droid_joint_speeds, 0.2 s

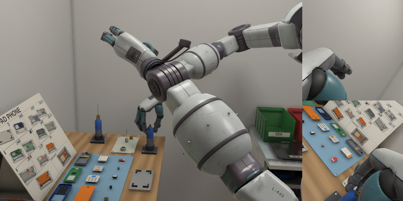R joints 89 67 -98 113 53 -39 35, 634 -279 102, -1 0 -100, 89 45 -1, 21, tips 20 35 153, 34 75 155, 9 77 154. L joints 35 40 -11 125 77 -23 51, 633 106 515, 16 -99 0, -89 -14 -42, 119, tips 21 14 152, 30 -130 154, 6 -130 154. Torso joints 529. Base. Camera 423 1155 630, 14 -95 -27, -99 -15 2

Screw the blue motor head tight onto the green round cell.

[-0.30, -0.08, 0.30, 0.22, -0.93, -0.78, 1.64, 0.95, 0.000, 0.000, 0.000, 0.000, 0.000, 0.000, 0.000, 0.000, 0.000, 0.00, 0.00, 0.00, -0.01, 0.01, 0.00, -0.01, 0.00, 0.000, 0.000, 0.000, 0.000, 0.000, 0.000, 0.000, 0.000, 0.000, 0.000, 0.000, 0.000, 0.00]
